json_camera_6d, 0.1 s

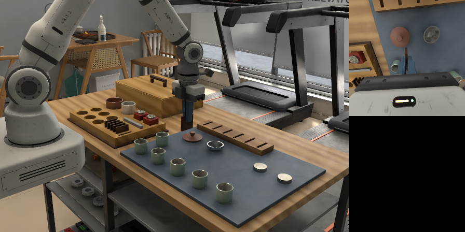R 43 6 1238, -2 94 35, 66 28 -70, 5. Base. Camera 554, 2 -94 -35
{"arm": {"position": [0.043, 0.006, 1.238], "rotation": [0.754, -0.218, 0.620, 0.657, 0.275, -0.702], "gripper": 0.005}, "base": [0.000, 0.000, 0.000]}

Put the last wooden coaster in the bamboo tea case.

{"arm": {"position": [-0.011, 0.001, 1.246], "rotation": [0.753, -0.214, 0.622, 0.658, 0.280, -0.700], "gripper": 0.000}, "base": [0.000, 0.000, 0.000]}
